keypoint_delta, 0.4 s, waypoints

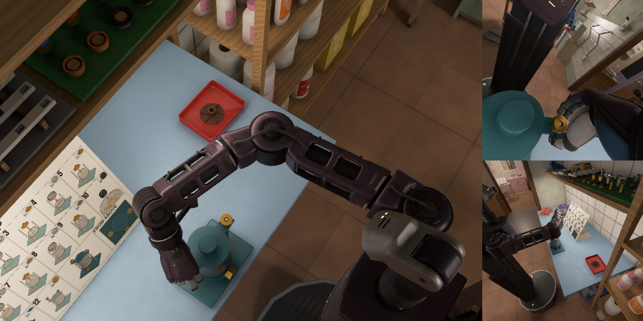R -103 1133 253, 0 100 0, 48 0 -88, 31, tips 12 17 104, 20 61 105, 5 61 105, -8 34 56, -18 33 50. Base. Camera 1305, 1 91 41, 100 -1 0

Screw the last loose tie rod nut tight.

R500500500506501493495501509t500502500i500492500m501496500r500500500l500500500 B500501500
